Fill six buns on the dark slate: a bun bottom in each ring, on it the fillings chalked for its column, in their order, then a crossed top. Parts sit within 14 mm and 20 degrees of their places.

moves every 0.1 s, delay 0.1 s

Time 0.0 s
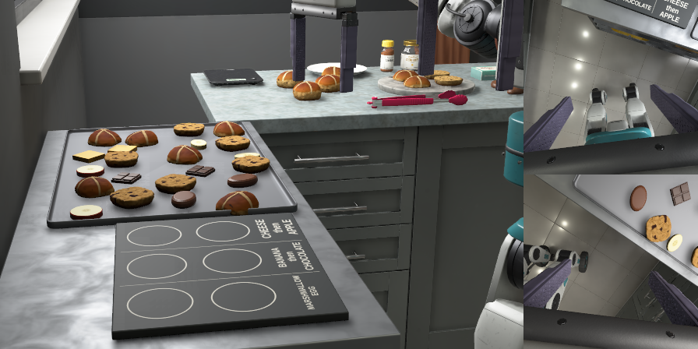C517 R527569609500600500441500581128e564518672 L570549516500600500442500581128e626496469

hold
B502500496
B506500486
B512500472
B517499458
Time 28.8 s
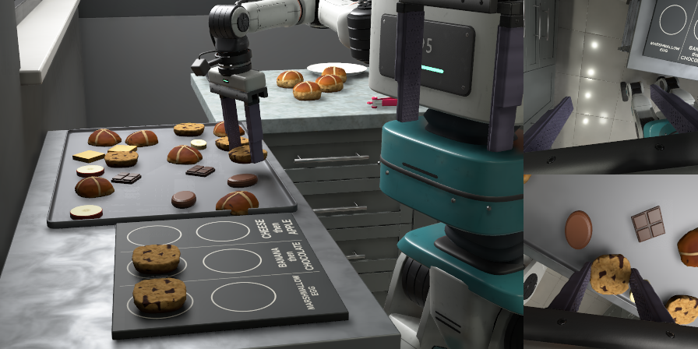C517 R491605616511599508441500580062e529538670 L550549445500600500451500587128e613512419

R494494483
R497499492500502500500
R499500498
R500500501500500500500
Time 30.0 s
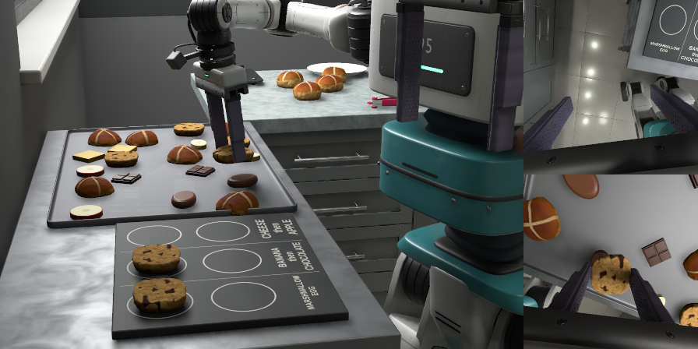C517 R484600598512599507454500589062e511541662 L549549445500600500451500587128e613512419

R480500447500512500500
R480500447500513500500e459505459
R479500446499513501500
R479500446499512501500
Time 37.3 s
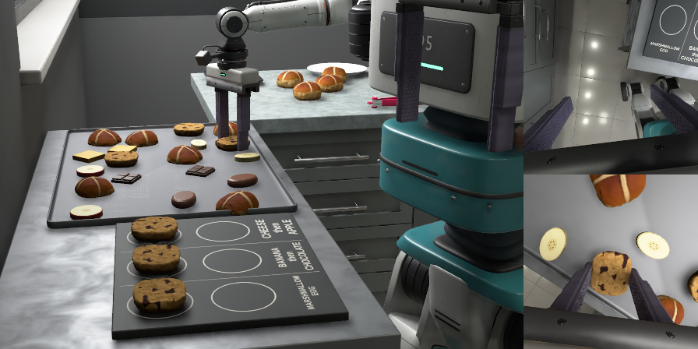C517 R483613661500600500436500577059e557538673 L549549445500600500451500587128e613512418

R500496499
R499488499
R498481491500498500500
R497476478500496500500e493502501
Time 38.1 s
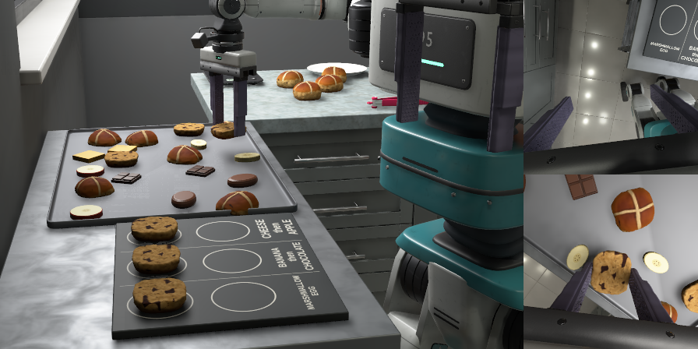C517 R481602649500600500431500573059e553538673 L549549445500600500451500587128e613511418

hold
hold
hold
R499499488500498500500e494508500 Le498505501
R497497474500496500500
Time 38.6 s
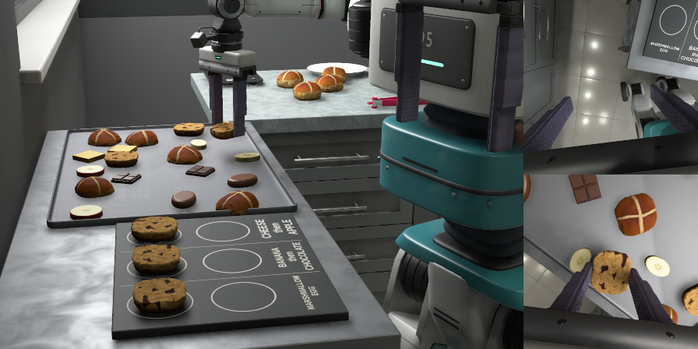C517 R481601648500600500431500572059e551539673 L549549445500600500451500587128e613512418

R496497460500493500500
R495497451500492500500
R496499447500492500500
R496500447499491500500
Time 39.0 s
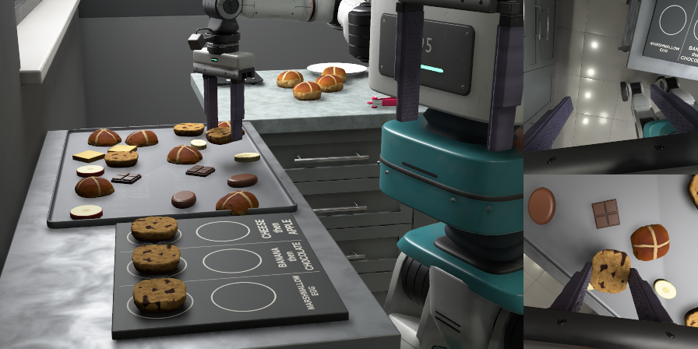C517 R480600632500600501425499566059e543539673 L549549445500600500451500587128e613512418

R497501446499491500500
R498500446499491500500
R498500446500491500500
R499500446500491499500
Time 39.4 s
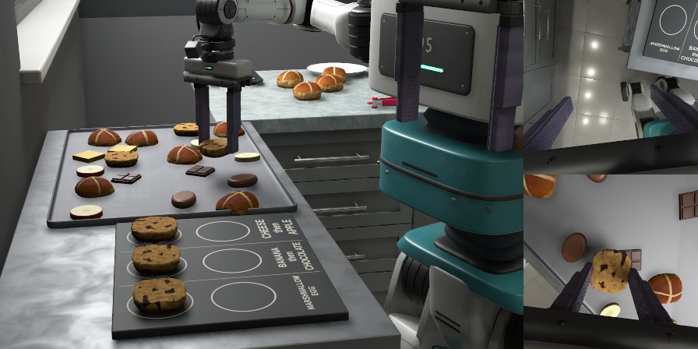C517 R478600609499600500417499555059e524539669 L549549445500600500451500587128e613512418

R500500446499492500500
R500500447499492500500
R501500447499491500500e454503464
R502500446499491500500e457502459
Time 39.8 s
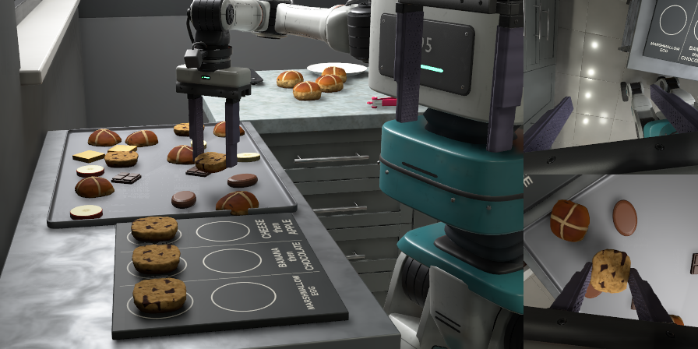C517 R478600586500600501410500544059e501542656 L549549445500600500451500587128e613512418

R502500446499491500500e461501456
R503500446499491500500e465501452
R504499446499491500500
R505500447499491500500
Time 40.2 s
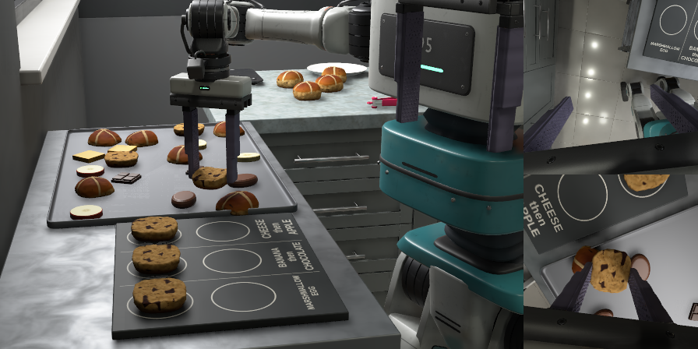C517 R479600559500600500405500530059e480543631 L549549445500600500451500587128e613512418

R506500447499491500500
R507500447500491500500
R507500446500491501500
R507499446499491501500e492496447
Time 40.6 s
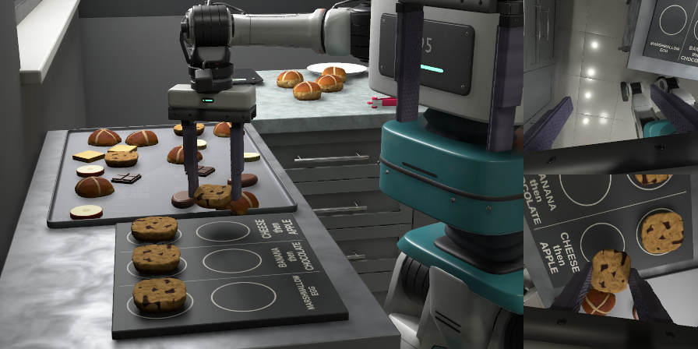C517 R482600536500600501401500517059e473543606 L549549445500600500451500587128e613512418

R509499447499492500500
R510500448499492500500
R510500447499491500500
R510500447499491500500
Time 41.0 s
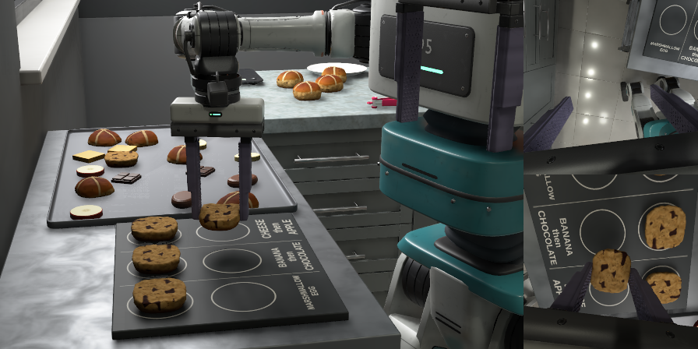C517 R485600516500600501400500506059e472542589 L549549445500600500451500587128e613512419

R511501447499491501500
R511503448499491501500
R512506449499492500500e519498454
R512511452499492500500e521499459
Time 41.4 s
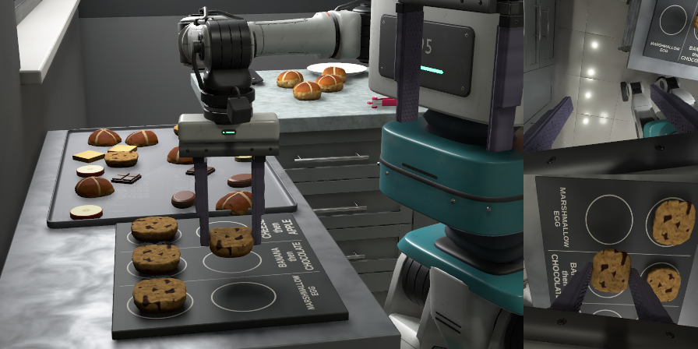C517 R491601490500600501400500491059e480542561 L549549445500600500451500587128e613512419

R509517464498494501500
R505520478498496501500
R501517490
R499511497
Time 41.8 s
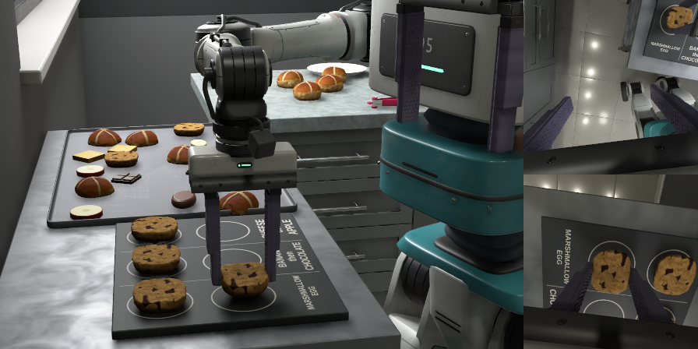C517 R494607477500600500401500483059e486544551 L549549445500600500451500587128e613512418

R499505500
R500502500500500500500
hold
hold
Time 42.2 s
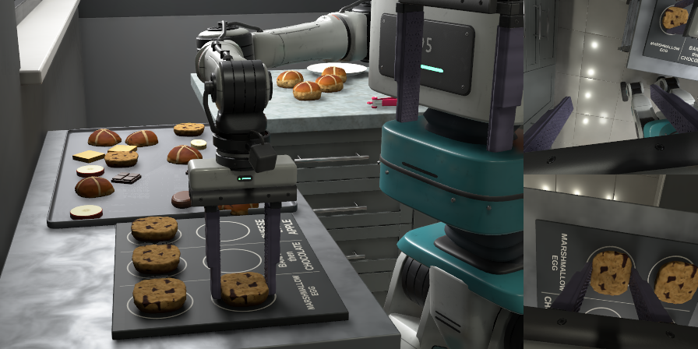C517 R494610476500600500401500483059e486545551 L549549445500600500451500587128e613512418

R500500500500500500526
hold
hold
hold
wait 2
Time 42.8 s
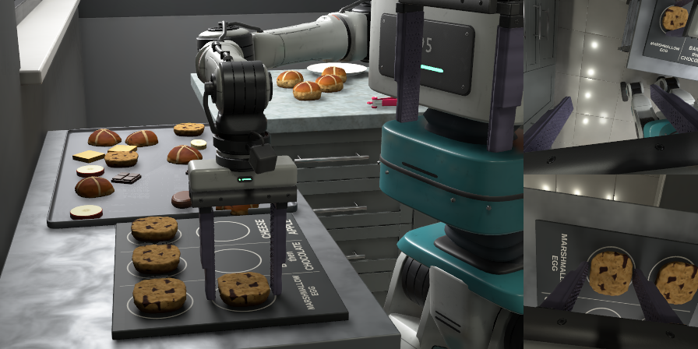C517 R494610476500600500401500483085e486545551 L549549445500600500451500587128e613512418

R500498501
R499492501
R498484504
R493479515
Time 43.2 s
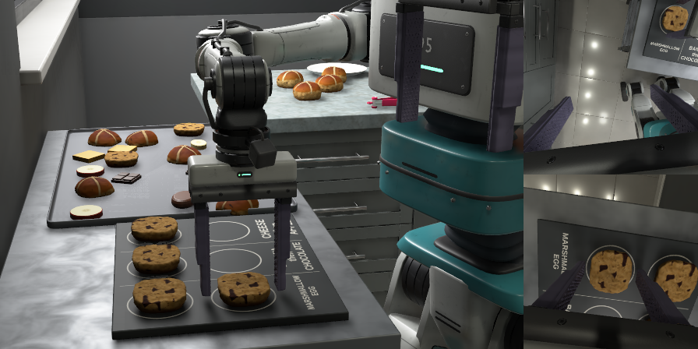C517 R494607477500600500402500483085e485544552 L549549445500600500451500587128e613512418

R488479529
R482484540
R480490546e479497546
R479496549e482499547
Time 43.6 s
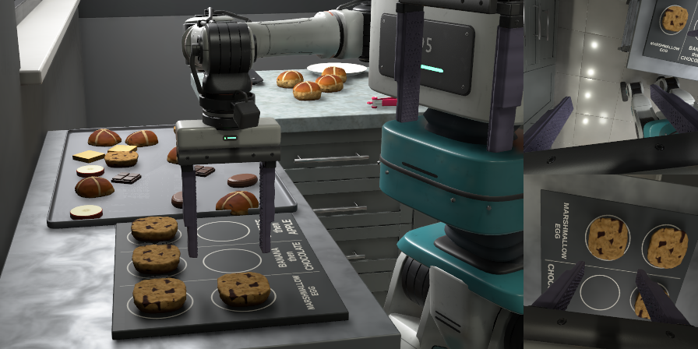C517 R488600490499600499401499483085e479542562 L549549445500600500451500587128e613512418

R479499549e485501548
R479500549e489502549
R479500549e493500549
R479500549
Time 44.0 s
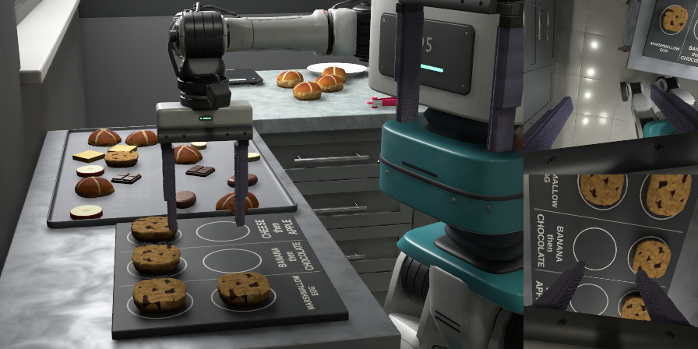C517 R478600514500600499401499483085e472542589 L549549445500600500451500587128e613512418

R479500549
R479500549
R479500549
R479500549
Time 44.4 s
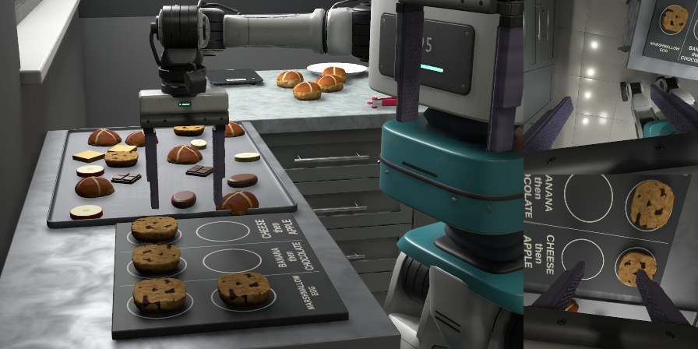C517 R469599536500600499401500483085e473543610 L549549445500600500451500587128e613512418

R479500549
R479500549e514497542
R479500549
R479500549
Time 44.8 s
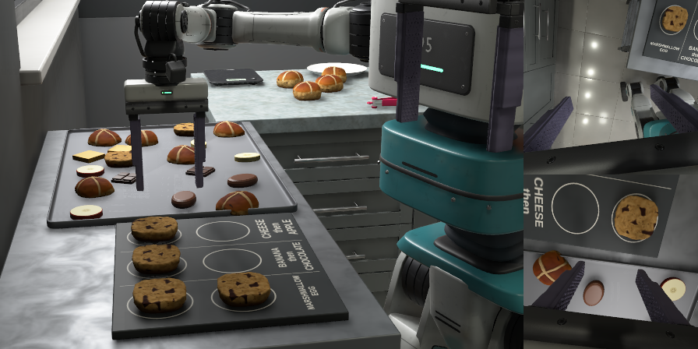C517 R460599557500600500402500483085e480542629 L549549445500600500451500587128e613512418

R479500549
R478500549
R478500549
R479500549
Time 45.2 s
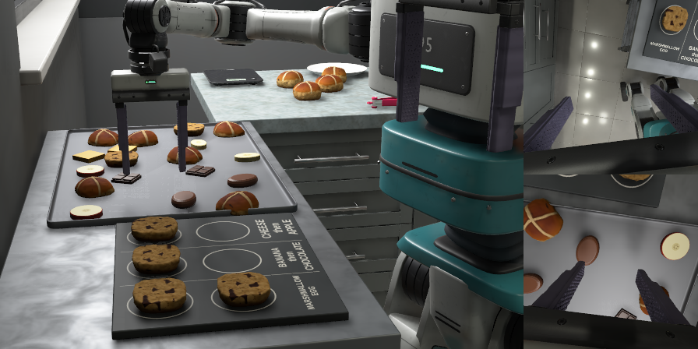C517 R451599576500600500402500483085e486543640 L549549445500600500451500587128e613512418

R479500549
R479500549
R479500549
R479501549
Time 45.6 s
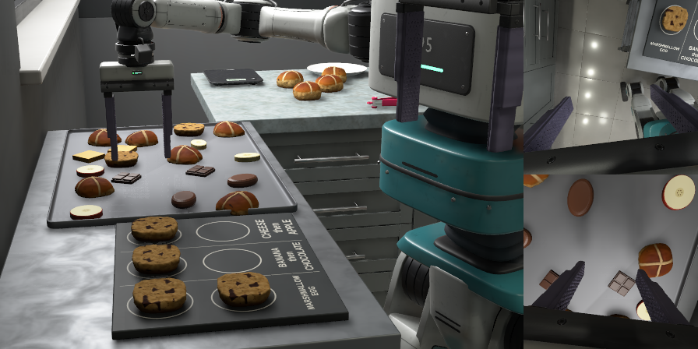C517 R442599597500600500402500483085e494543650 L549549445500600500451500587128e613512418

R479501548
R478501548
R479502548
R481504544
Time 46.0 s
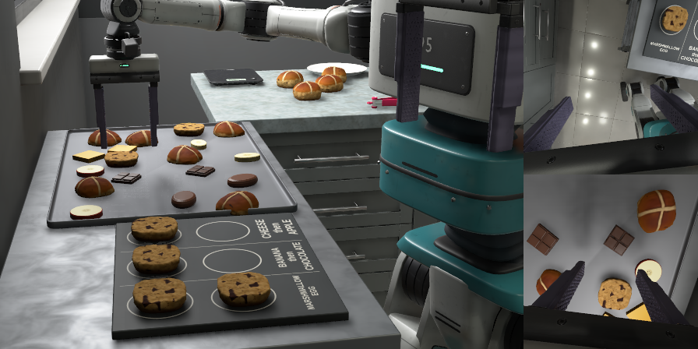C517 R433600618500600499402500483085e498542654 L549549445500600500451500587128e613512418

R484506537
R489507524
R494507513
R498504505
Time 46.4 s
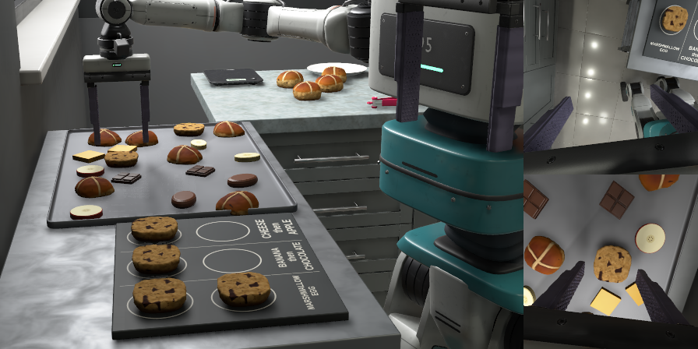C517 R427603632500600499401500483085e499543654 L549549445500600500451500587128e613512418

hold
hold
R500504496500499500500
R500509493500497500500
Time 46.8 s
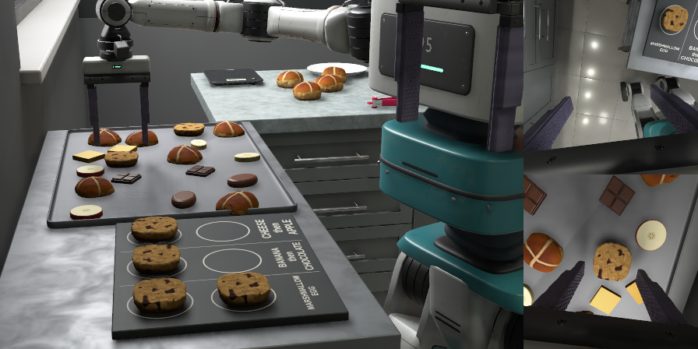C517 R427604633500600500402500482085e499543654 L549549445500600500451500587128e613512418

R500517494
R500521498
R500518500
R500511500
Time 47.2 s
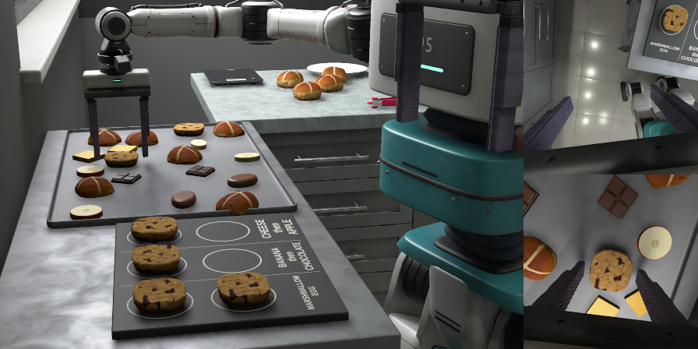C517 R427611631500600500402500480085e499544654 L549549445500600500451500587128e613512418

hold
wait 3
R500500500500500500474
hold
hold
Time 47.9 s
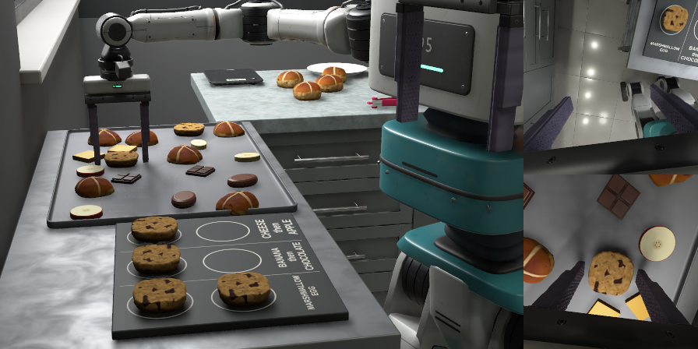C517 R427612631500600500402500480085e499544654 L549549445500600500451500587128e613512418

hold
hold
hold
R500499500
R500491499
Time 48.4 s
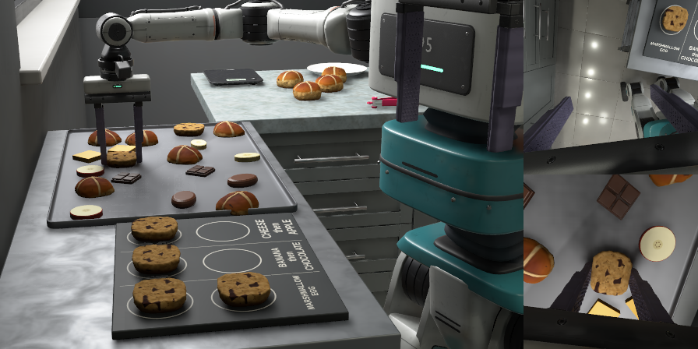C517 R427612631500600500402500480059e499544654 L549549445500600500451500587128e613512418

R502483496
R508477484
R514476473e501493501 Le501500500
R513482472
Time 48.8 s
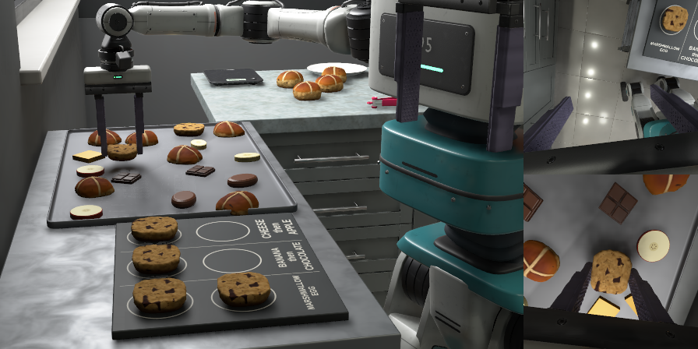C517 R429605626500600500402500480059e499542654 L549549445500600500451500587128e613512418

R511491478
R506498488
hold
hold
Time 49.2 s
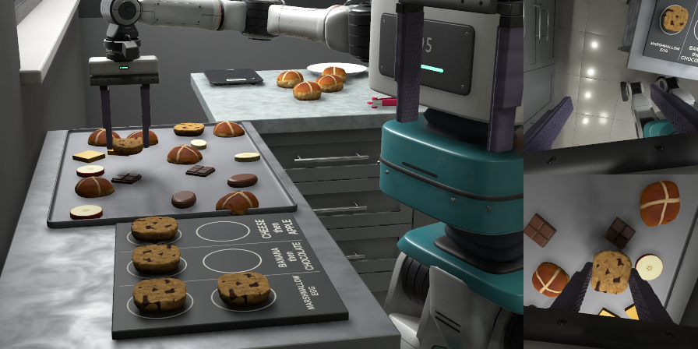C517 R433601619500600500402500480059e499542654 L549549445500600500451500587128e613512418

R500500500
R501500498
R506499489
R511497477
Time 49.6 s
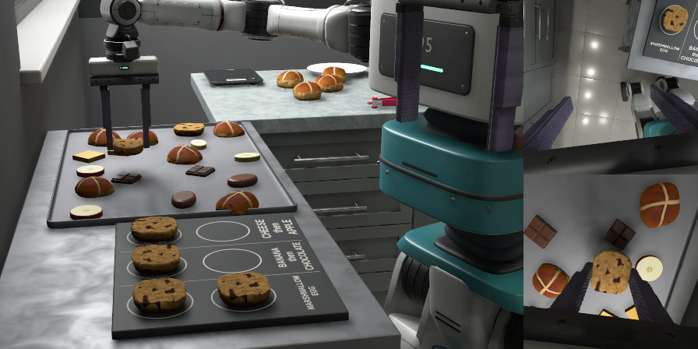C517 R434601618500600500402500480059e499542654 L549549445500600500451500587128e613512419

R517497465
R522499456
R524500452500501500500
R524499451
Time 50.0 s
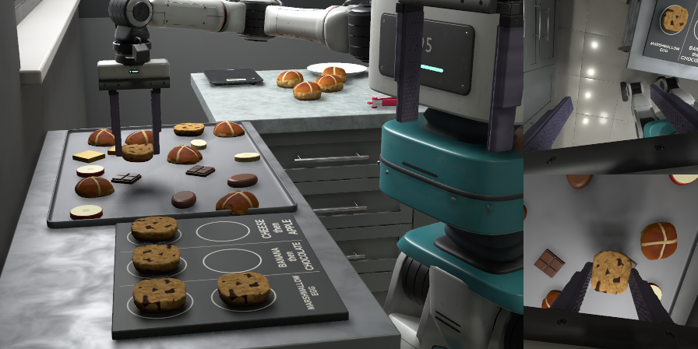C517 R443600599499600501402499481059e496542651 L549549445500600500451500587128e613512419

R524500452
R524500452e483499482
R524500452e482498480
R524500451e480498475
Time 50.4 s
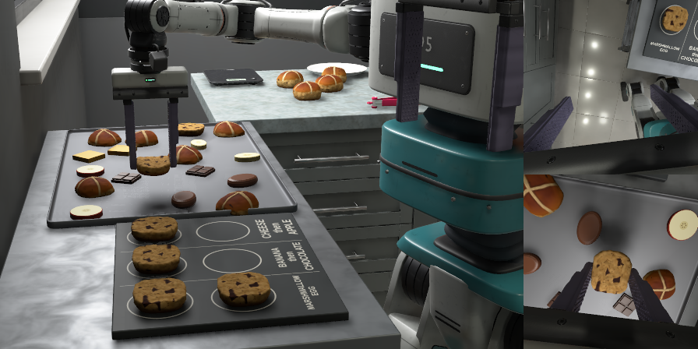C517 R453600578499600501402499481059e489542644 L549549445500600500451500587128e613512418

R524500451
R523499452499501499500
R524500452
R524500452
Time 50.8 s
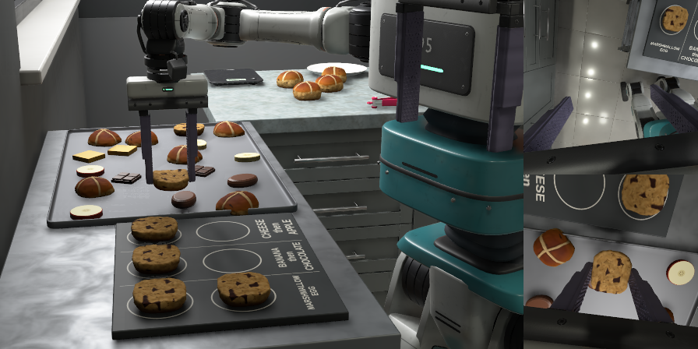C517 R464600557500600500402500482059e480543629 L549549445500600500451500587128e613512419

R524500452
R523500452
R523500452e488497454
R524500452
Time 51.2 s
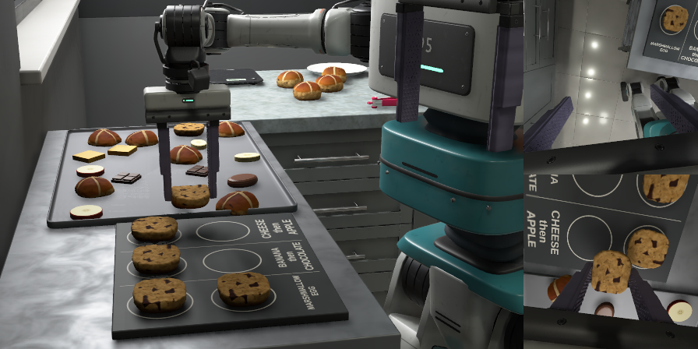C517 R473600539500600500402500482059e475543615 L549549445500600500451500587128e613512419

R524501452
R524502452499501500500
R524507452
R522511455
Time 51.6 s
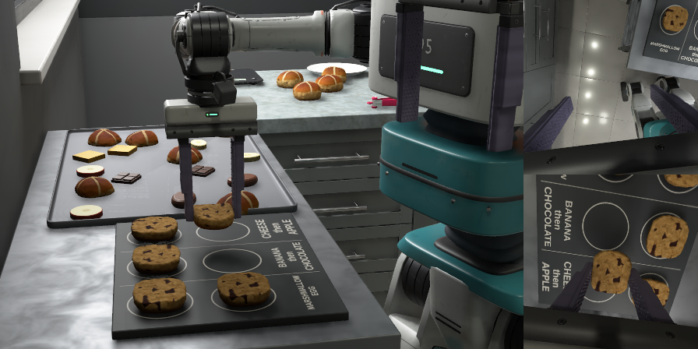C517 R483601518500600500401500483059e472543594 L549549445500600500451500587128e613512419

R516517467
R510520480e504505480
R504517491e502504492
R501510498
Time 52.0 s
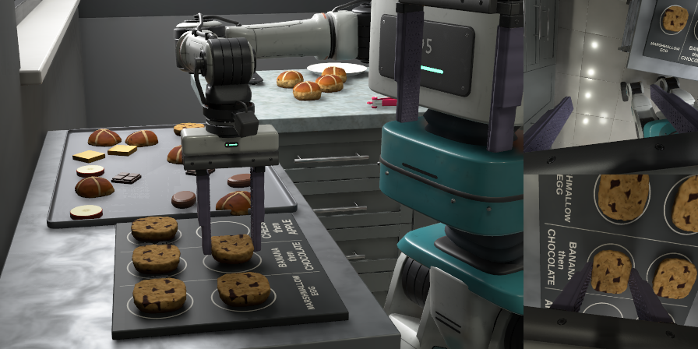C517 R489609505500600500401500483059e474546578 L549549445500600500451500587128e613512419

R500505500
R499502501500500500500
hold
hold
R500500500500500500531
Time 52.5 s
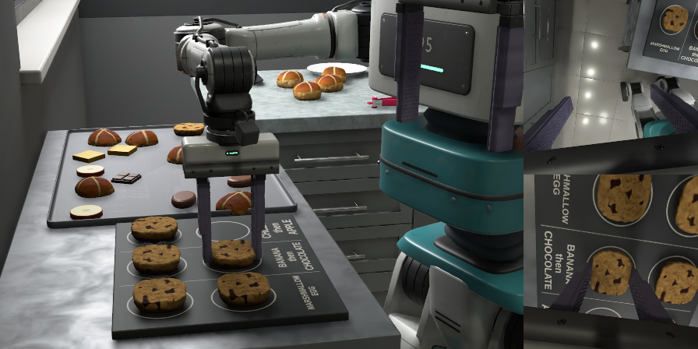C517 R489610505500600500401500483059e474547578 L549549445500600500451500587128e613512419

hold
hold
hold
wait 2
R500498500
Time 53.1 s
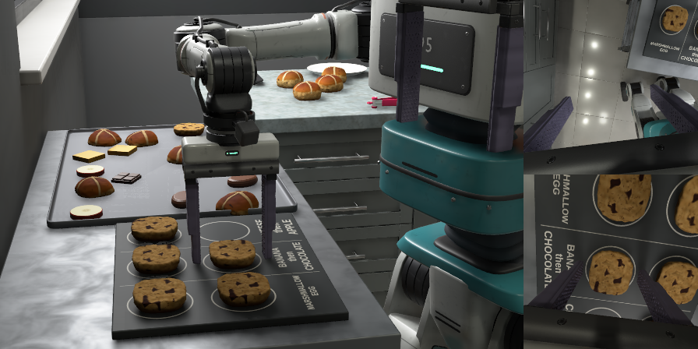C517 R489610505500600500401500483090e474547578 L549549445500600500451500587128e613512419

R500491501
R499484504
R497479517500502500500
R494479533500504500500
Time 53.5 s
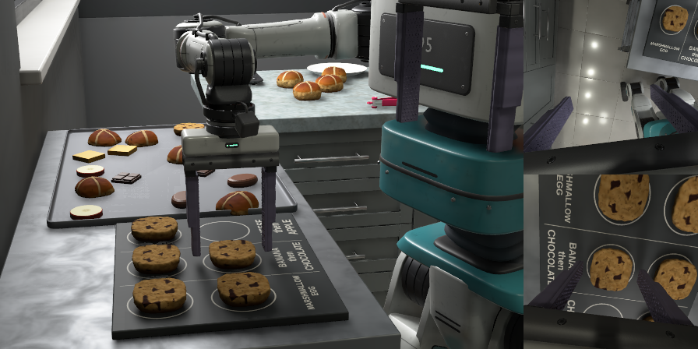C517 R489606506500600500401500483090e473544581 L549549445500600500451500587128e613512419

R492484545500506500500
R491491552500506500500
R490496555501506500500
R490499555501506499500
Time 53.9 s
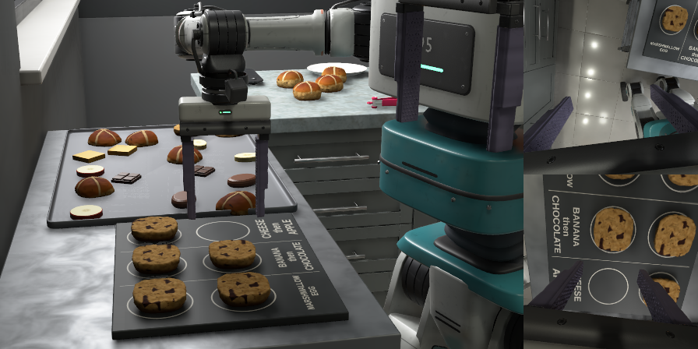C517 R486600523499600499400499490090e472543597 L549549445500600500451500587128e613512418

R491500555501507499500e510497557
R491500555501507500500
R490500555501506500500
R490501555501506499500
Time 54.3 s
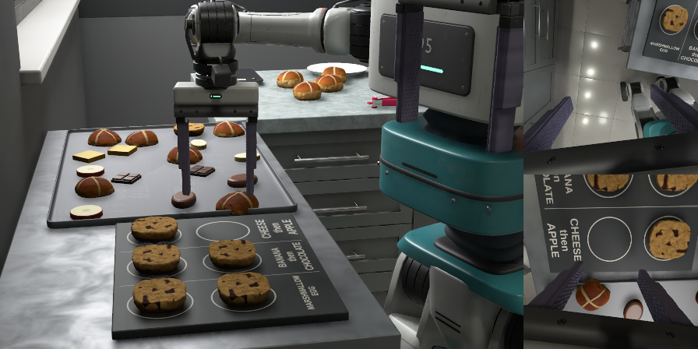C517 R481599550499600499400499502090e479542628 L549549445500600500451500587128e613512419

R490501555501506499500
R490500555501506500500
R490499554500506500500
R491500554500507500500
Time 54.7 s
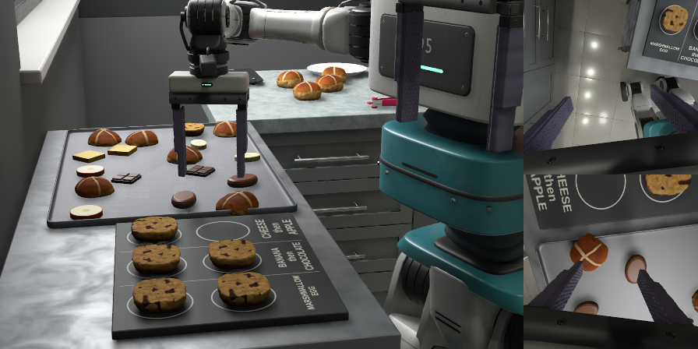C517 R477599574500600499401500511090e494542650 L549549445500600500451500587128e613512419

R491501555501507500500
R490500555501506500500
R490500555501506500500
R490500555501507500500
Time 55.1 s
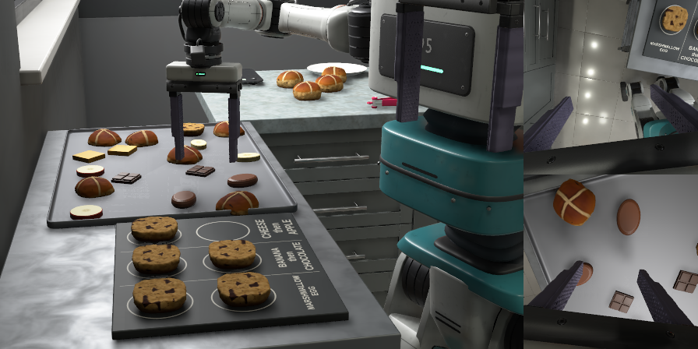C517 R473600595500600499402500519090e509541661 L549549445500600500451500587128e613512419

R490500555501507500500
R490500554501506500500e531500513
R490500554501506500500e528502510
R490500555501506501500
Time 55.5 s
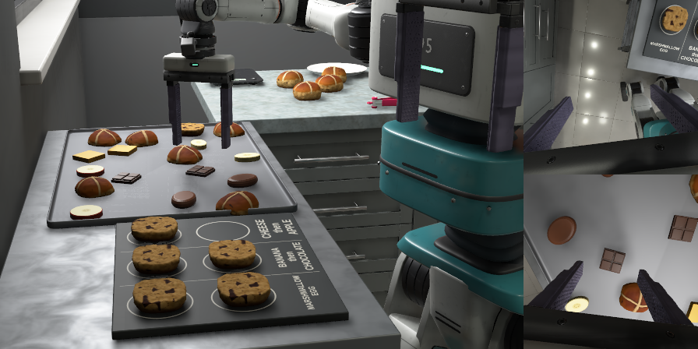C517 R469600619501600499404501528090e525540669 L549549445500600500451500587128e613512419

R490500555501507501500
R490500555501507500500
R490500555501506500500
R490500555501506500500e508502502
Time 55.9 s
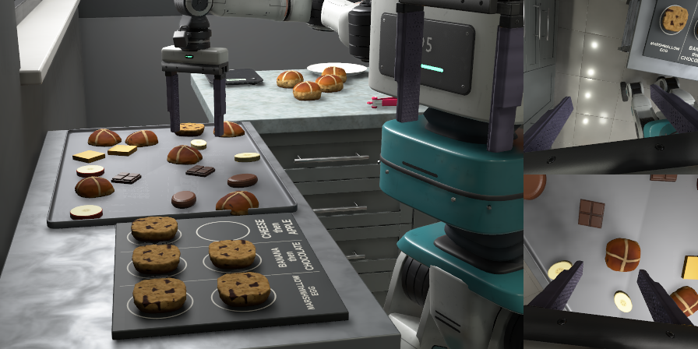C517 R464600646501600500408501539090e535539672 L549549445500600500451500587128e613512418

R490500554501506501500
R490500554501507501500
R490501555501507500500
R489502554501506500500
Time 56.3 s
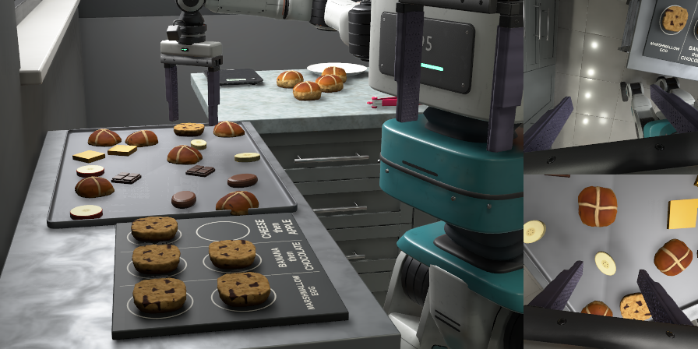C517 R461600667500600500411500546090e536539672 L549549445500600500451500587128e613512418

R490505548501505500500
R492506541501505501500
R494507527
R496507515501502500500
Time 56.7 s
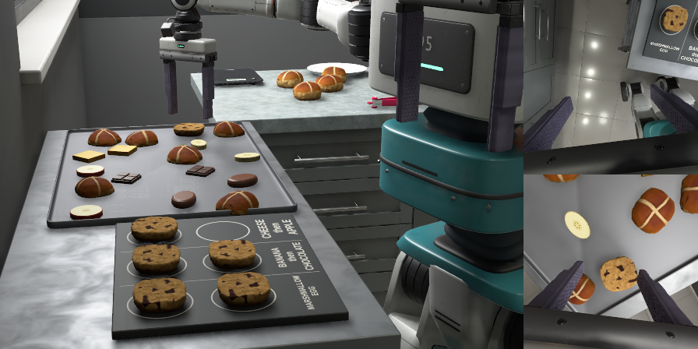C517 R457602690500600499416501554090e529539670 L549549445500600500451500587128e613512418

hold
R499501501
hold
hold
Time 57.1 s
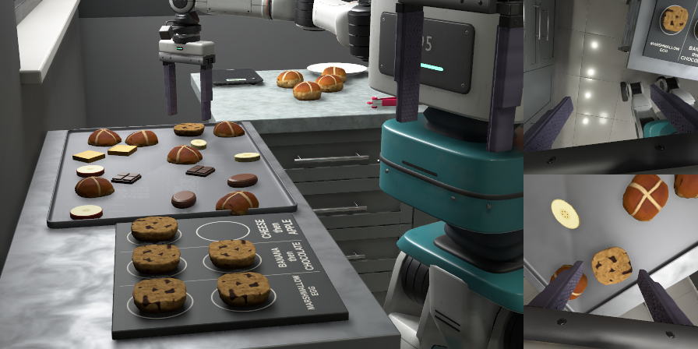C517 R456603692500600500417501555090e528539670 L549549445500600500451500587128e613512418

R499506500500502500500
R499513500500503500500
R499518500e500505500
R499519500500501501500
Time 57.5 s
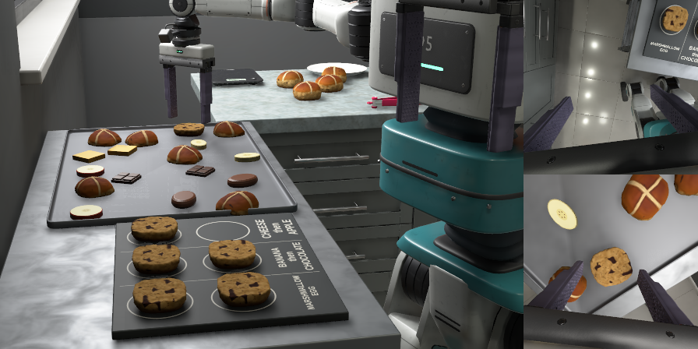C517 R456606692500600500418500557090e528539670 L549549445500600500451500587128e613512418

R499515500
R500509500
hold
hold
